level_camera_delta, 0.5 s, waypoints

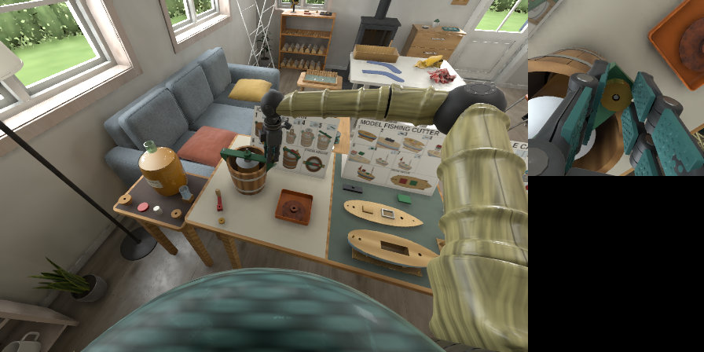R 31 567 606, 0 100 0, 26 0 -97, 24. Base. Head 1 49. Camera 1539, 0 75 66, 100 0 0

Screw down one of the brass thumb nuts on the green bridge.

R499501500500502500521 B500500500
